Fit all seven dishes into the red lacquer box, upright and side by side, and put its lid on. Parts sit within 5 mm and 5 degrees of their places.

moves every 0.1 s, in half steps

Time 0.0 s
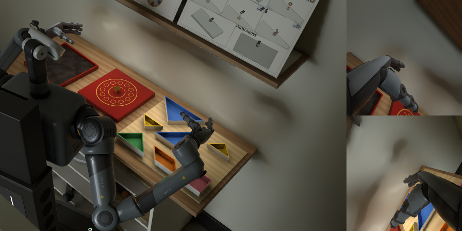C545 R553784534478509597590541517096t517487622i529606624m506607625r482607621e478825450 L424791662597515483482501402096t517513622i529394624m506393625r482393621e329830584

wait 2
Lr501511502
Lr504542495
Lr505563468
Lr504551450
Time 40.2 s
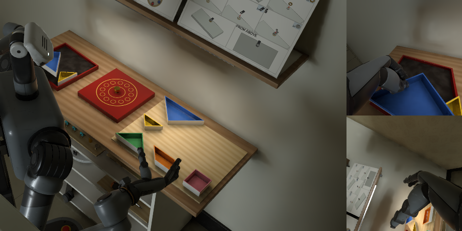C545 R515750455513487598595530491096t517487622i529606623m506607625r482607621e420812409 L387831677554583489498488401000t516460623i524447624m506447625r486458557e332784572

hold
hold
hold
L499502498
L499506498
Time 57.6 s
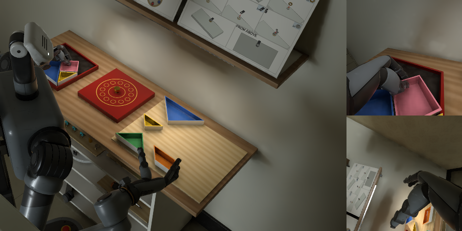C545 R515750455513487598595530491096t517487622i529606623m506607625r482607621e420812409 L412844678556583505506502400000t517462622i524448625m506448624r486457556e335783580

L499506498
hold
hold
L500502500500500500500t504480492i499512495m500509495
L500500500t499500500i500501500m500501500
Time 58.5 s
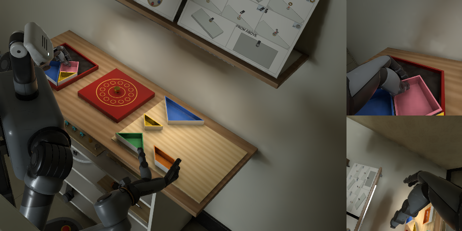C545 R515750455513486598595530491096t517487622i529606623m506607625r482607621e420812409 L412845678556583505506503400002t517465623i524446625m506446624r486457556e336784579

L500496500t500508500i501486500m500489500r500502504
L500490500t500509501i501489500
L501478497t500505500r500503507
L504468494t500501500i500499500r500501506e489478501
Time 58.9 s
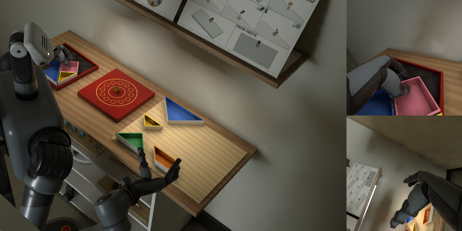C545 R515750455513487598595530491096t517487622i529606623m506607625r482607621e420812409 L412842678556583505505503400021t517473623i525435625m506436624r487459561e335783579

L512460483499500503500t500499500r500500505
L522456472500500504500r500500503
L537460453499500507500
L553468439498500510500r500500501
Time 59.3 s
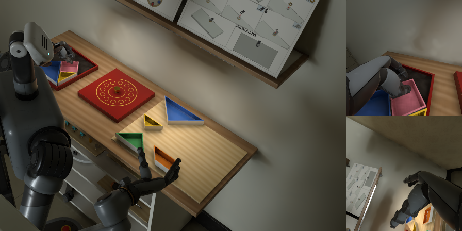C545 R515750455513486598595530491096t517487622i529606623m506607625r482607621e419811409 L417834671553585505506502400020t517472623i525435625m506435624r487460566e333780578

L570474429497500512500e507508505
L585480424496500515500e518510523
L597484425496500515500e533512542
L600486432496500515500e547514557
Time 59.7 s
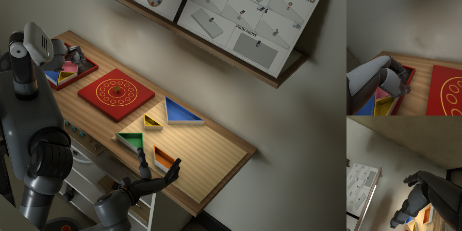C545 R515750455513486598595530491096t517487622i529606623m506607625r482607621e419812409 L434829655544590503506501400020t517472623i525435625m506435624r487460567e336783582

L605488436496502515500e561514568
L608490437496502515500e577514572
L604492435498500514500e586514569
L600494430497500512500
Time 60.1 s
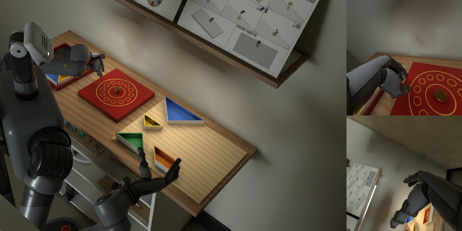C545 R515750455513487598595530491096t517487622i529606623m506607625r482607621e419812409 L456827641533594502506499400020t517472623i525435625m506435624r487460567e352786597

L594496424497502512500
L591496417497502512500
L583498409495502513500e610534521
L576500404494500512500e608534508
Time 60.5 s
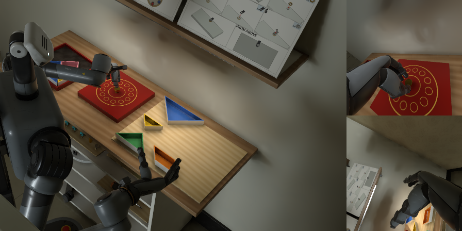C545 R515750455513487598595530491096t517487622i529606623m506607625r482607621e420812409 L476827623524597499505498400020t517472623i525435625m506435624r487460567e375793605

L566502397496500511500e605536496
L556502395497502512500e601536485
L546502398497502512500e591532477
L542502398495502509500e588490504
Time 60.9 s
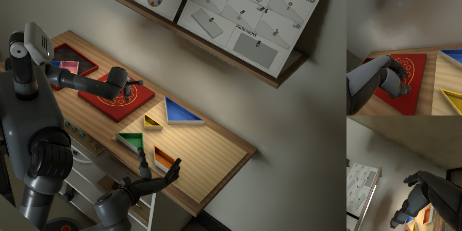C545 R515750455513487598595530491096t517487622i529606623m506607625r482607621e419811409 L488827601515599498505497400020t517472623i525435625m506435624r487460567e397800602

L535504397495502509500e595418550
L522506398496500511500e607382557
L515510402497500512500e608396530
L511516406495500513500e599430499
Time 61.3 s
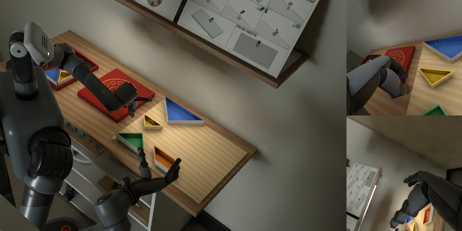C545 R515750455513487598595530491096t517487622i529606623m506607625r482607621e419812409 L494829579508600497505496400020t517472623i525435625m506435624r487460567e420782610

L508516414494500512500e582452485
L504516434495500509500e559478479
L501516455e538488482
L500514476e522492490
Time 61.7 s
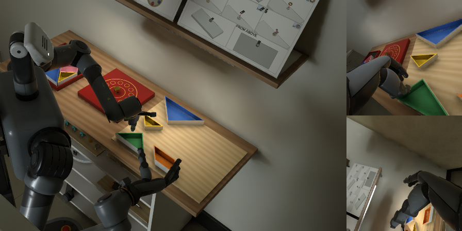C545 R515750455513486598595530491096t517487622i529606623m506607625r482607621e419812409 L495833564501600495505495400020t517472623i525435625m506435624r487460567e434775607

L502508490e510492497
L501502497498500501500e504494500
L500500500
hold
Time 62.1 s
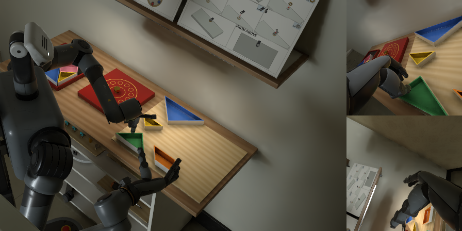C545 R515750455513486598595530491096t517487622i529606623m506607625r482607621e420812409 L495834563501600494505494400020t517472623i525435625m506435624r487460567e435774606

hold
hold
L500504500
L500510500e504492500
L498520501e509484500
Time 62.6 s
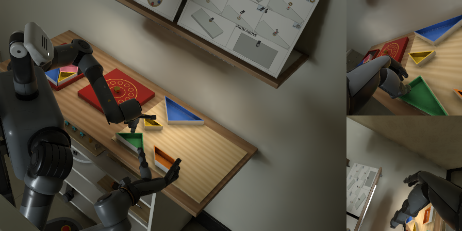C545 R515750455513486598595530491096t517487622i529606623m506607625r482607621e420812409 L495835563501600494505494400020t517472623i525435625m506435624r487460567e436773606

L498526501e506490499
L498530501
L498528501500502500500
L498522501
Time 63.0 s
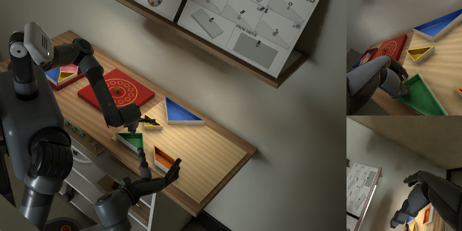C545 R515750455513487598595530491096t517487622i529606623m506607625r482607621e419811409 L494841563501600494505494400020t517472623i525435625m506435624r487460567e436773606

L498514501
hold
L500502500
hold
hold
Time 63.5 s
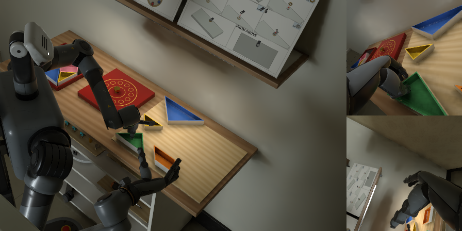C545 R515750455513486598595530491096t517487622i529606623m506607625r482607621e419811409 L494843563501600494505494400020t517472623i525435625m506435624r487460567e436774606

Lt500498500i500503500m500502500
Lt500496500i499505500m500504500
Lt500496500i499506500m500504500
Lt500496500i499506500m500504500
Lt500496500i499506499m500504500
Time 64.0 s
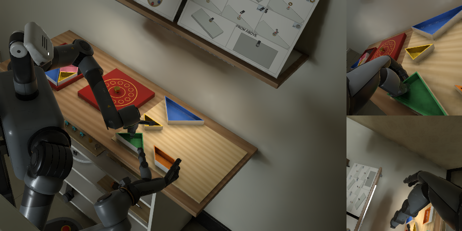C545 R515750455513486598595530491096t517487622i529606623m506607625r482607621e419811409 L494843563501600494505494400010t517468623i525441625m506440624r487460567e436774606

Lt500496500i499506499m500504500
Lt500496500i499505500m500505500
Lt500496500i500499500m500505500
Lt500501500m500505500
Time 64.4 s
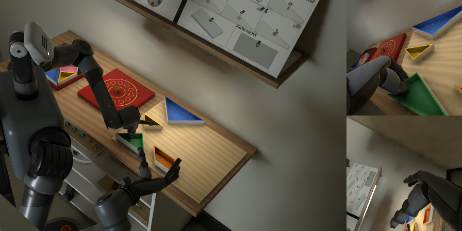C545 R515750455513486598595530491096t517487622i529606623m506607625r482607621e419811409 L494843563501600494505494400002t517464624i524446625m506445624r487460567e436774606

Lt501493498i500505498m500502499
Lt503478491i499514495m500509494r500500498
Lt505465482i498520492m500515490r500500497
L500498500t506462478i498521490m500516489r500500497
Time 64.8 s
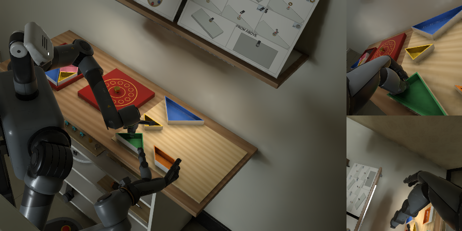C545 R515750455513486598595530491096t517487622i529606623m506607625r482607621e419811409 L494843563501600494505494400000t517462623i524447624m506448623r487460565e436774606

L500492500t506463479i498521490m500516490r500500497
L500486500r500500497
L500474500i498522489r500500497
L499462503r500500497
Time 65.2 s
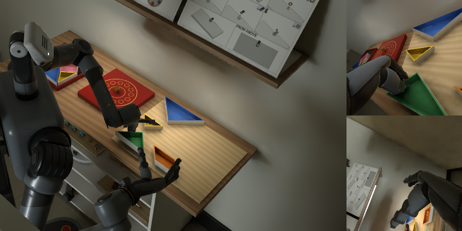C545 R515750455513486598595530491096t517487622i529606623m506607625r482607621e419811409 L494840563501600494505494400000t516461623i524447625m506448623r487460561e436773606

L500452513501502502500
L501448530501504502500r500499497
L501452553500508500500e469456533
L501458575500512500500e451448541
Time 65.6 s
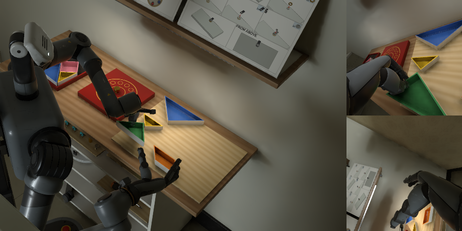C545 R515750455513486598595530491096t517487622i529606623m506607625r482607621e419812409 L495829570500600495501495400000t516461623i524448625m506448623r487459558e432766611

L498470598500516500500m500516491r500499499e430448544
L494476616500518500500e414448543
L482482624500518500500e405448537
Re498498501 L471486625500520500500e396450528
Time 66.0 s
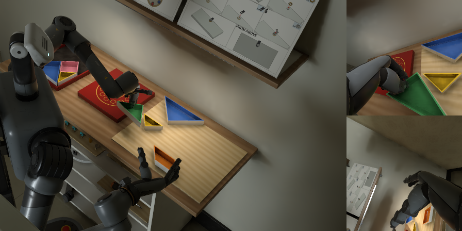C545 R515750455513486598595530492096t517487622i529606623m506607625r482607621e420812408 L493824593499600495489495401000t516461623i524448625m506448623r487458557e415755619

L458490620500520500500e391450519
L444492615500520500500e388446507
Re500500500 L432494608500520500500e389442495
L425494602499520498500e390438484
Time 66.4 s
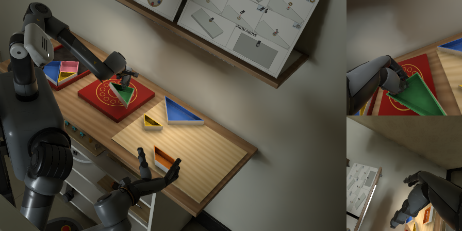C545 R515750455513486598595530492096t517487622i529606623m506607625r482607621e420812408 L481823618498600495473494404000t516461623i524448625m506448623r487458557e391744621

L416496598499522498500e400434472
L411500596500522500500
L411500596500522500500
L416504598500522500500
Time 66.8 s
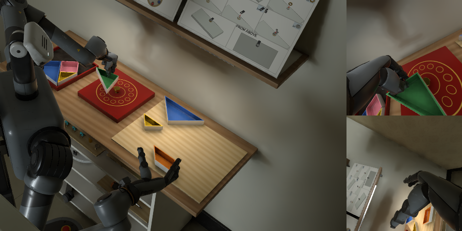C545 R514750455513486598595530492096t517487622i529606623m506607625r482607621e420812409 L463822639498600495458494410000t516461623i524448625m506448623r487458557e372731614

L424506605500524500500
L432508608500524500500
L438510612500522500500
L443514612500520500500
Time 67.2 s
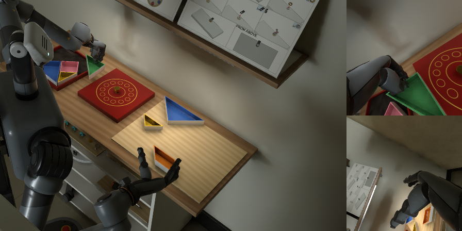C545 R515750455513486598595530491096t517487622i529606623m506607625r482607621e420812409 L447824663497600495442494419000t516461623i524448625m506448623r487458557e366726610

L448518605500520500500
L457520591500518500500i498523488m500515491r500499500
L469520570500514500500
L479518548500510500500
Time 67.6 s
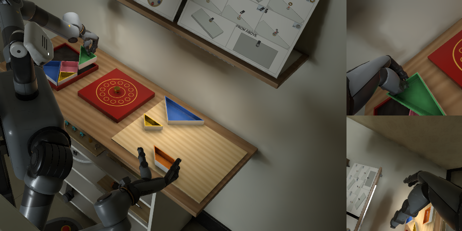C545 R515750455513487598595530491096t517487622i529606623m506607625r482607621e420812409 L438829682497600495432494427000t516461623i524448625m506448623r486457557e370730613

L488512526
L494508512
hold
hold
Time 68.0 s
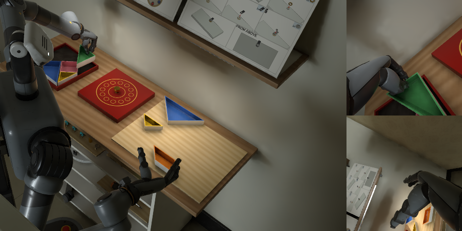C545 R515750455513487598595530491096t517487622i529606623m506607625r482607621e419812409 L436831686497600495431494428000t516461623i524448625m506448623r486457557e372733614

hold
L500504500
L500508500499500498500
L501514502
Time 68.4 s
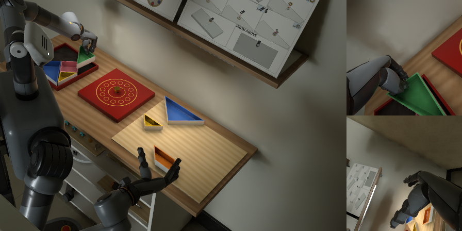C545 R515750455513487598595530491096t517487622i529606623m506607625r482607621e419812409 L436832686498600495431495428000t516461623i524448625m506448623r486457557e372733614

L501522502497498499500
L503526501496498497500
L501528502
L500528500
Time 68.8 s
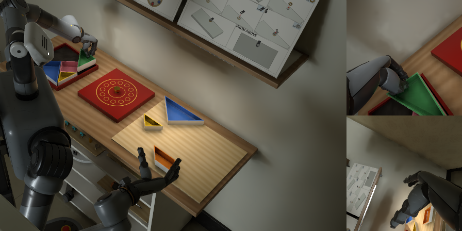C545 R515750455513487598595530491096t517487622i529606623m506607625r482607621e419812409 L437838687499600493431495428000t516461623i524448625m506448623r486457557e374736616

L497524499
L499518498
L500512500
L500508500
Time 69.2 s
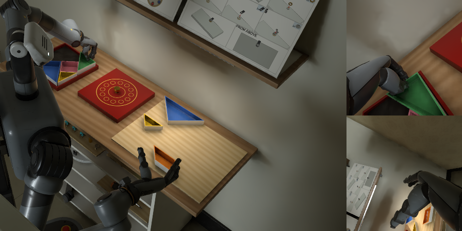C545 R515750455513487598595530491096t517487622i529606623m506607625r482607621e419812409 L436842687499600493431495428000t516461623i524448625m506448623r486457557e375739617

L499504498
L499502498
hold
hold
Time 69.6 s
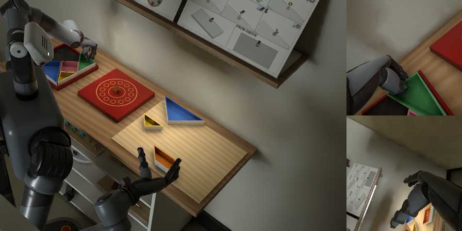C545 R515750455513487598595530491096t517487622i529606623m506607625r482607621e419812409 L436843687499600493431495428000t516461623i524448625m506448623r486457557e375739617

Lt505472486i499518491m500511494
L500498500t502490496i499506497m500504498
Lt500501500i500499500m500499500
Lt500501500i500499500
Lt500501500i500498500m500498500
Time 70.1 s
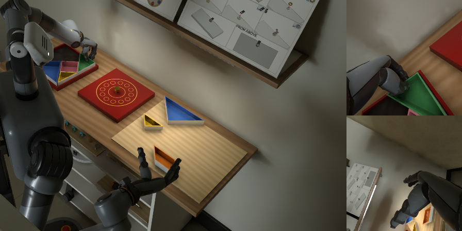C545 R515750455513487598595530491096t517487622i529606623m506607625r482607621e419812409 L436843687499600493431495428001t517464623i524446625m506446624r486457557e375739617

L500496500t500501500i500498500m500498500
L500494500t500504500i501493500m500494500r500501501
L502490499t500509500i501490500m500491500r500501505
L505480496t500507500m500492501r500503507
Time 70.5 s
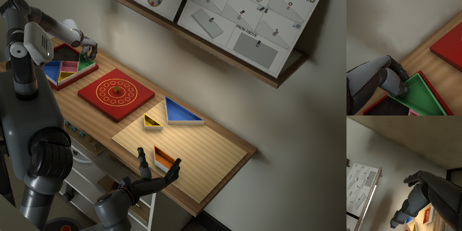C545 R515750455513486598595530491096t517487622i529606623m506607625r482607621e419812409 L436842687499600493431495428012t516468623i525440625m506440624r487458558e375738617

L507468492503504501500t500503500m500495501r500502507
L521462479504514503500r500501505
L538460464504522505500m500499500
L559464447505532506500
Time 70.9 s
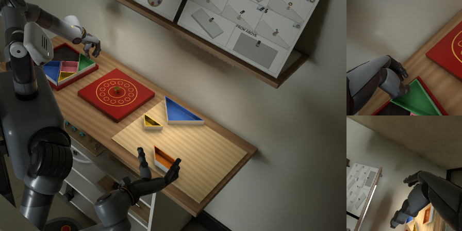C545 R514750455513486598595530491096t517487622i529606623m506607625r482607621e419812409 L441834682497600496425495434020t516471623i525435625m506436625r487460566e373734615

L574472431508542507500r500500501
L586480421511550508500
L592486414513554509500
L596490410512556507500
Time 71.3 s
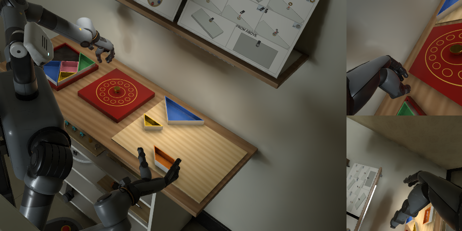C545 R515750455513486598595530491096t517487622i529606623m506607625r482607621e419812409 L458829666491599507407494464020t517471623i525435625m506435624r487460567e374734615

L596492410513556505500e530512512
L596494410514558502500
L596494410516558501500
L592498409514556502500
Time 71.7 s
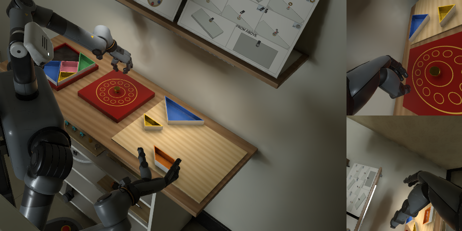C545 R515750455513486598595530491096t517487622i529606623m506607625r482607621e419812409 L479828647494597522400493506020t517471623i525435625m506435624r487460567e382738618

L594496409514556498500
L593500411513556496500
L591502412513556496500
L593502411514556493500
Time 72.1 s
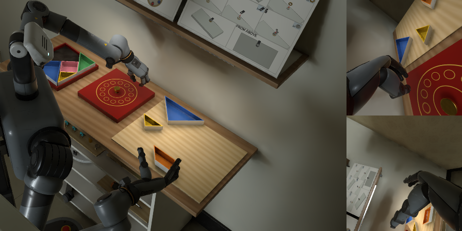C545 R515750455513487598595530491096t517487622i529606623m506607625r482607621e419812409 L500827628508594532412492546020t517471623i525435625m506435624r487460567e394745621

L591504412514556491500e577526499
L590506415513556489500
L590506415513558489500
L591508412510558489500
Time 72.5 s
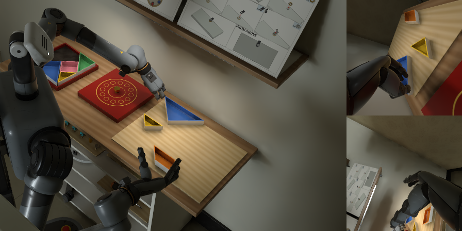C545 R515750455513487598595530491096t517487622i529606623m506607625r482607621e419811409 L521828610528590534438490578020t517471623i525435625m506435624r487460567e411751620

L590512415509556487500
L581516424507552488500
L573518434506546488500
L555520449504536489500
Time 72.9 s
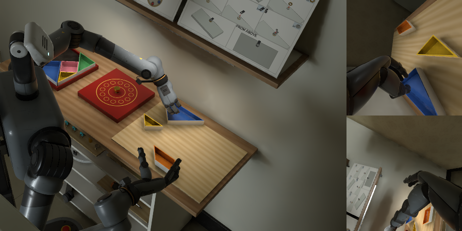C545 R515750455513487598595530491096t517487622i529606623m506607625r482607621e419811409 L540831592547585523471490595020t517471623i525435625m506435624r487460567e429760614

L540518463503526492500
L522514481503514496500
L509510491501506497500
L503506496
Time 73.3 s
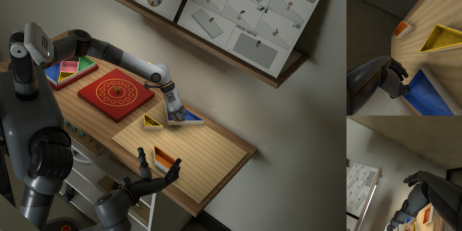C545 R515750455513487598595530491096t517487622i529606623m506607625r482607621e419811409 L546835587553583518484489598020t517471623i525435625m506435624r487460567e435765610

Le504492500
hold
hold
L503502501
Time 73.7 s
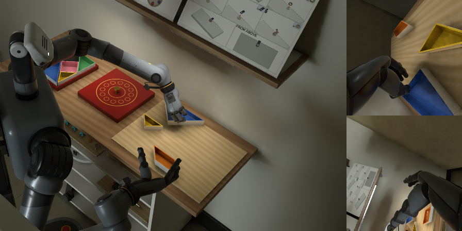C545 R515750455513486598595530491096t517487622i529606623m506607625r482607621e419812409 L546835587554582518484489598020t517471623i525435625m506435624r487460567e435764610

L507506501
L509516500501502502500
L507524501
L504528500
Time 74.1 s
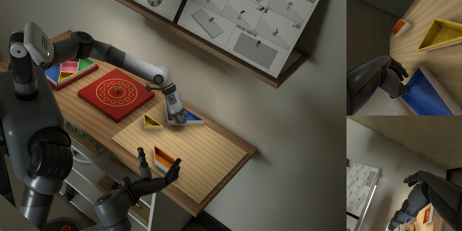C545 R515750455513487598595530491096t517487622i529606623m506607625r482607621e420812409 L548838587553583518485489598020t517471623i525435625m506435624r487460567e438766608

L503526501
L502520499
L500512500
hold
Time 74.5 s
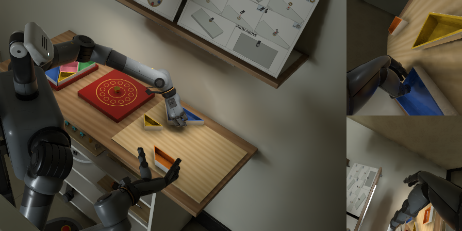C545 R515750455513487598595530491096t517487622i529606623m506607625r482607621e419812409 L548843587553583518485489598020t517471623i525435625m506435624r487460567e439769606

hold
L500500500
hold
Lt500498500i500503500m500503500
Lt500496500i500505500m500505500
Lm500505500
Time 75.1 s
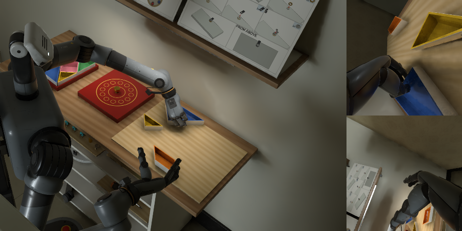C545 R515750455513486598595530491096t517487622i529606623m506607625r482607621e419812409 L548843587553583518485489598014t517469623i525438625m506439625r487460567e439769606

Lt500497500i500505500m500505500
Lt500497500i500505500m500505500
Lt500497500i500505500m500505500
Lt500497500i499506500m500505500
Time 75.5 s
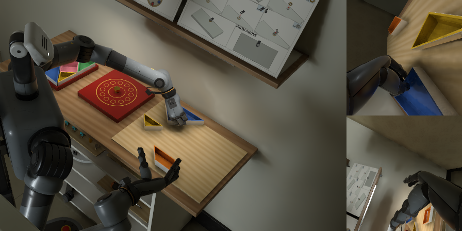C545 R515750455513486598595530491096t517487622i529606623m506607625r482607621e419812409 L548843587553583518485489598005t517465623i524444625m506444625r487460567e439769606

Lt500497501i499506500m500500499
Lt500497501m500499500
Lt500499500i500503499m500501500
Lt502485494i499510496m500509497r500500498
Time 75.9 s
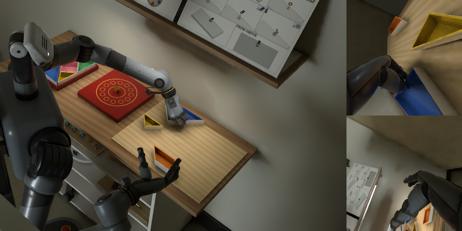C545 R515750455513486598595530491096t517487622i529606623m506607625r482607621e419812409 L548843587553583518485489598001t517464624i524447625m506445625r487460567e439769606

Lt504470485i499517492m500516492r500500497
Lt506461478i498522489m500519489
L500494500t506463478m500517489r500500497
L500484500t506462478i498523489m500518489r500500497
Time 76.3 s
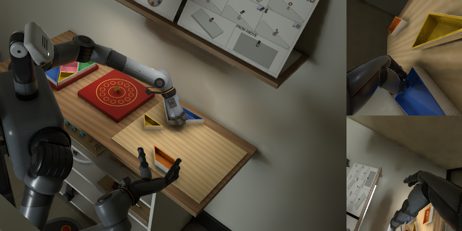C545 R515750455513487598595530491096t517487622i529606623m506607625r482607621e419812409 L548842587553583518485489598000t516462623i524448625m506449624r487460563e439769606

L500470500r500500497
L498460501t506463479i498524488r500500497
L488452508502496499500
L476448514502492499500m500517490r500499497
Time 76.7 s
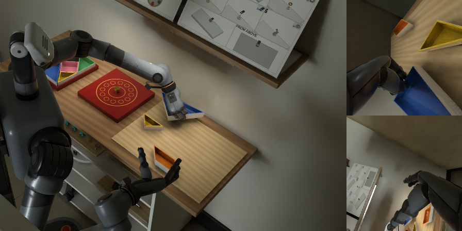C545 R515750455513486598595530491096t517487622i529606623m506607625r482607621e419812409 L547834588553583519483488598000t517462623i524448625m506449623r487460559e436765609

L458450529500488500500e453460536
L440458542500482500500e435456540
L422470555500476500500r500499499e420454541
L407480565500472500500e405456537
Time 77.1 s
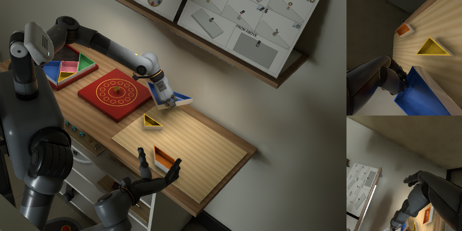C545 R515750455513486598595530492096t517487622i529606623m506607625r482607621e419811409 L532826598550582527468489594000t517462623i524448625m506449624r487458557e422756617

L400484570500472500500e398456529
L397486572500470500500
L397490572501468502500
L397490572501470502500
